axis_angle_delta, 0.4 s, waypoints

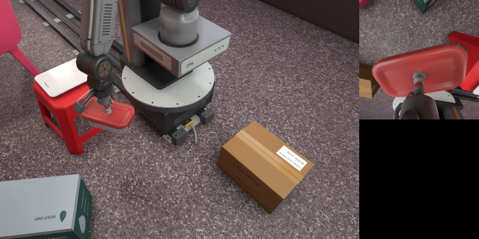R 144 -389 382, 0 0 -100, -87 -49 0, 0. Camera 697 -600 1011, -46 45 -77, 67 74 3

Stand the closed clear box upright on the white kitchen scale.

position: -12.0 -1.3 0.0; rotation: 0.00 0.02 -1.00 11.8
